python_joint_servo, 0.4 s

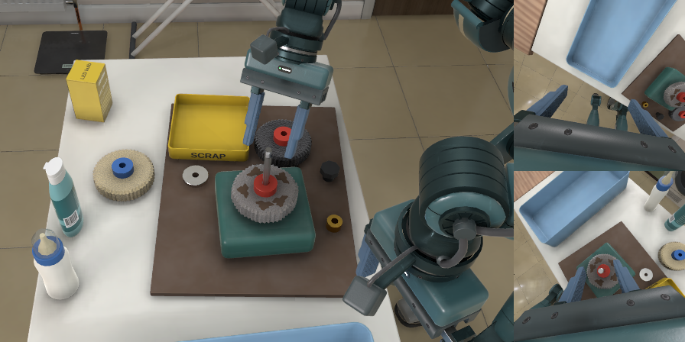R joints 117 42 -103 99 -77 61 13, 535 -111 199, 38 36 -85, 70 -72 0, 51. L joints 124 27 -112 65 119 -98 35, 543 198 253, 0 0 -100, 0 -100 0, 110. Torso joints 260. Base. Camera 813 379 804, -30 -57 -76, -91 42 5
right.servo_j([2.035, 0.733, -1.799, 1.727, -1.337, 1.068, 0.219])
right.gripper.move(0.051)
left.servo_j([2.167, 0.467, -1.949, 1.135, 2.083, -1.719, 0.606])
left.gripper.move(0.110)
torso.move(0.260)
base.move(0.000, 0.000, 0.000)

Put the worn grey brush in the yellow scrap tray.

right.servo_j([1.933, 0.754, -1.850, 1.790, -1.459, 0.954, 0.259])
